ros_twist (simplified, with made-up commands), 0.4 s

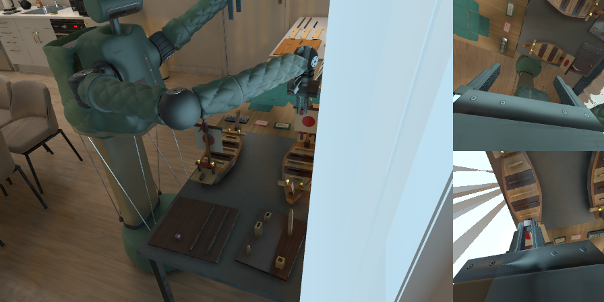R 848 37 306, 0 5 -100, -100 -1 0, 14. L 523 199 622, 0 0 -100, 14 -99 0, 110. Camera 1043 -1044 907, -36 73 -58, 92 39 -8

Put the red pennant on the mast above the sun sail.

right_twist: {linear: {x: 0.023, y: 0.205, z: 0.074}, angular: {x: 0.02, y: 0.01, z: 0.03}}
right_gripper: {position: 0.000}
left_twist: {linear: {x: -0.001, y: 0.000, z: 0.000}, angular: {x: 0.00, y: 0.00, z: 0.00}}
left_gripper: {position: 0.110}
